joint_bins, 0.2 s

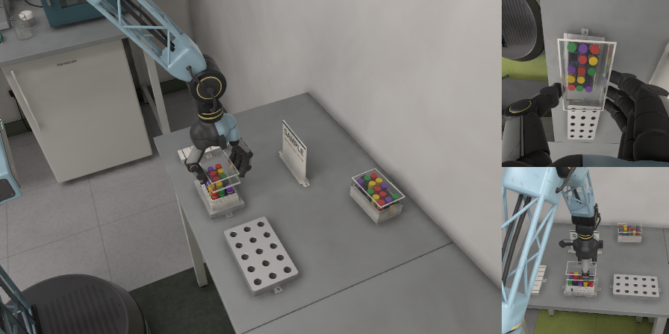R joints 32 35 13 113 -13 32 -7, 625 -226 124, 3 0 -100, 100 -8 3, 72, tips 0 -50 176, 30 45 178, 0 45 178, -30 45 178. Torso joints 583. Base. Camera 310 -1009 910, 34 65 -68, 86 -50 -5

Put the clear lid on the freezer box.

127 129 125 132 129 122 133 96 128 128 128 128 128 128 128 128 128 128 128 128 128 128 128 128
